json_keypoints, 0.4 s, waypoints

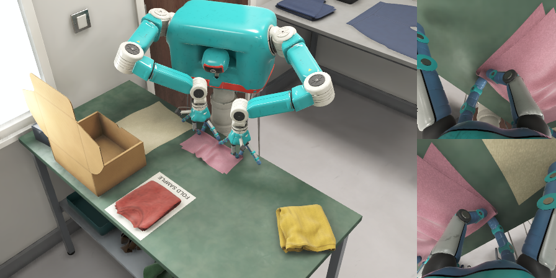R 299 -4 13, 1 0 -100, -94 35 -1, 5, tips 0 -8 123, 96 0 108, 0 11 124, -96 0 108. L 388 190 13, 1 0 -100, 93 -36 1, 4, tips 0 9 123, 96 0 108, 0 -9 124, -94 0 110. Base. Camera 1713 574 1257, -71 -27 -64, -34 94 -3
{"right": {"points": [298.0, -4.0, 133.2, 310.8, -8.2, 13.3, 287.3, 0.6, 13.1], "thumb": [0.0, -7.7, 123.1], "index": [96.0, 0.0, 108.5], "middle": [0.0, 10.8, 123.7], "ring": [-96.1, 0.0, 108.3]}, "left": {"points": [386.6, 190.6, 133.2, 399.4, 185.8, 13.4, 376.8, 194.4, 13.0], "thumb": [0.0, 8.8, 123.2], "index": [96.4, 0.0, 108.3], "middle": [0.0, -8.7, 123.8], "ring": [-94.1, 0.0, 110.5]}, "base": [0.0, 0.0, 0.000]}

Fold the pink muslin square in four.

{"right": {"points": [297.7, -4.0, 131.4, 307.8, -7.6, 11.4, 289.0, -0.6, 11.3], "thumb": [0.0, -2.2, 121.2], "index": [96.2, 0.0, 108.1], "middle": [0.0, 0.1, 120.4], "ring": [-96.5, 0.0, 108.0]}, "left": {"points": [385.0, 191.6, 128.9, 396.2, 187.8, 9.0, 377.5, 194.7, 8.7], "thumb": [0.0, -4.8, 115.2], "index": [93.9, 0.0, 110.8], "middle": [0.0, 11.6, 110.9], "ring": [-94.5, 0.0, 109.5]}, "base": [0.1, 0.0, 0.000]}
